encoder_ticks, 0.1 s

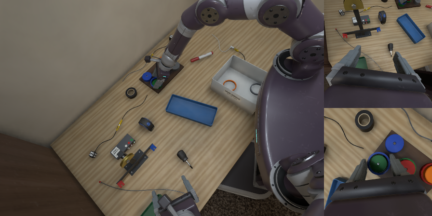R joints 7 54 34 67 101 13 55, 595 -202 53, 47 17 -87, 35 -94 0, 65. L joints 44 23 26 118 75 45 16, 379 283 221, 46 -51 -73, -76 -65 -3, 94. Torso joints 794. Base. Camera 321 277 842, 23 -38 -90, -96 -26 -14
2126,2662,2440,2810,3194,2198,2671,65,2547,2309,2342,3394,2903,2559,2227,94,794,0,0,2048

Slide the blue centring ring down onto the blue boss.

2136,2731,2298,2861,3084,2200,2775,55,2545,2310,2342,3394,2904,2558,2228,94,794,0,0,2048
